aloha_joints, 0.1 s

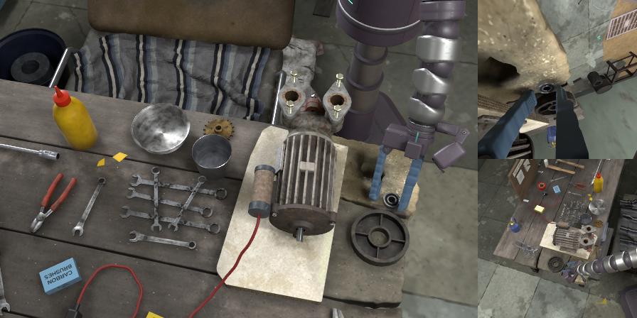R joints -36 21 -30 16 -13 4 67, 342 695 471, 35 49 -80, -69 71 13, 51. Torso joints 410. Camera 856 1113 1656, -14 -49 -86, -94 35 -4
[-0.621, 0.375, -0.515, 0.273, -0.224, 0.076, 1.177, 0.44, 0.410]

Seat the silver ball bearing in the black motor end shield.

[-0.595, 0.380, -0.531, 0.267, -0.259, 0.078, 1.216, 0.44, 0.410]
